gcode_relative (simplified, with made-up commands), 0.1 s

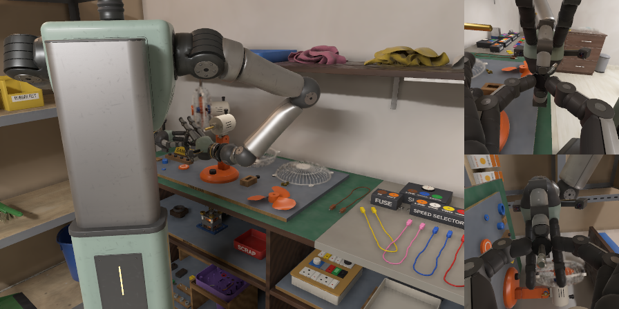R 414 -143 971, 69 72 0, 0 0 100, 18, tips 0 -18 130, 23 103 129, 0 17 132, -23 98 133. L 419 -138 971, -67 -75 2, -75 67 0, 9, tips 0 13 143, 23 -79 145, 0 -14 146, -23 -79 145. Base. Camera -948 -237 1369, 95 -6 -31, -7 -100 -2

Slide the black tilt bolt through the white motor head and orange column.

T1 G91 G1 X0.0 Y0.0 Z0.0 A0.0 B0.0 C0.0 S2.1
T1 M100 (thumb) 0.0 5.2 -2.7
T1 M100 (index) 0.0 -3.0 3.0
T1 M100 (middle) 0.0 -8.3 -5.0
T1 M100 (ring) 0.0 -3.0 2.0
T2 G91 G1 X0.0 Y0.0 Z0.0 A0.0 B0.0 C0.0 S0.3
